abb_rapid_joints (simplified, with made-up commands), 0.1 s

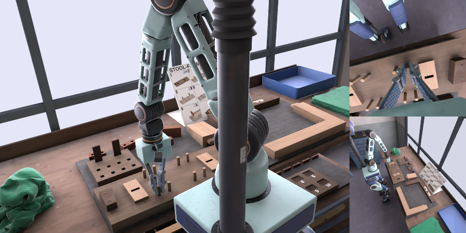R joints -27 20 -10 142 11 18 13, 309 93 74, 0 0 -100, 9 100 0, 11. Torso joints 376. Base. Camera -449 490 731, 76 -49 -43, -56 -82 -7
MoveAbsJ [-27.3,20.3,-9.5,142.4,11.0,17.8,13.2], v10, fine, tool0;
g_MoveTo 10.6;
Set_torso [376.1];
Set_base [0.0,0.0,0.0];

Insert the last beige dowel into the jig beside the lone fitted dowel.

MoveAbsJ [-26.9,20.8,-9.2,142.5,11.4,17.1,12.9], v20, fine, tool0;
g_MoveTo 0.0;
Set_base [-0.1,0.0,0.0];
